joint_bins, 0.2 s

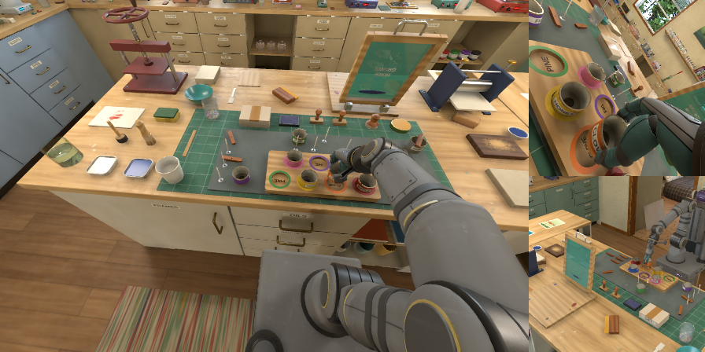R joints 6 -21 -4 137 19 28 -42, 394 -23 92, 3 -11 -99, 96 26 0, 52, tips 13 7 104, 18 71 105, 3 71 105. Torso joints 470. Base. Head 6 54. Camera 11 166 572, 58 6 -81, 10 -99 0

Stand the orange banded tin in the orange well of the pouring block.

125 131 124 133 131 121 122 119 127 128 128 128 128 128 128 128 128 128 128 128 128 128 128
